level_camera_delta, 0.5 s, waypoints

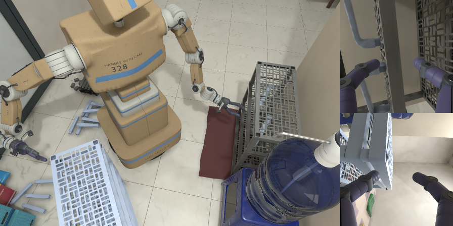R -581 920 391, 92 -1 -39, -1 -100 -1, 49, tips 0 -33 146, 0 33 146. L 417 1163 775, 86 25 -45, -22 97 12, 51, tips 0 34 146, 0 -33 147. Camera 1588, -1 83 55, 100 1 0

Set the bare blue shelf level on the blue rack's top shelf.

R500500500500500500501t500500500i500500500 L528503493500500500490t500496499i500504499
